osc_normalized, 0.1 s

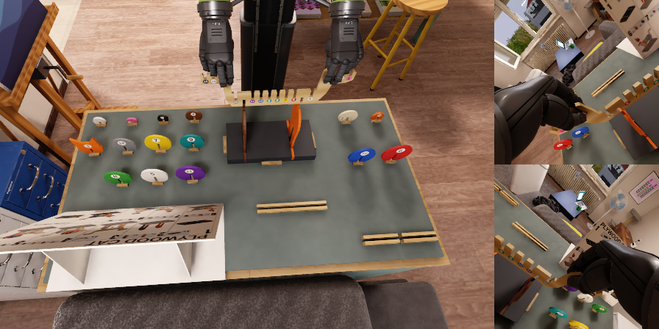R 504 -116 287, 2 0 -100, 100 8 2, 2, tips 12 33 104, 20 46 106, 5 47 105, -9 35 47, -18 35 43. L 485 108 281, 2 1 -100, -100 -9 -2, 2, tips 12 -31 104, 19 -45 105, 6 -45 105, -9 -36 47, -18 -35 42. Base. Camera 931 -64 710, -46 0 -89, -3 100 1

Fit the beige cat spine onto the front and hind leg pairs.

[-0.001, 0.002, -0.019, 0.001, -0.004, -0.001, 1.00, 0.000, 0.000, 0.000, 0.000, 0.000, 0.000, 0.000, 0.000, 0.000, 0.000, 0.000, 0.000, 0.000, 0.000, 0.000, -0.001, -0.001, -0.018, 0.000, 0.000, 0.000, 1.00, 0.000, 0.000, 0.000, 0.000, 0.000, 0.000, 0.000, 0.000, 0.000, 0.000, 0.000, 0.000, 0.000, 0.000, 0.000, 0.000, 0.000, 0.000]
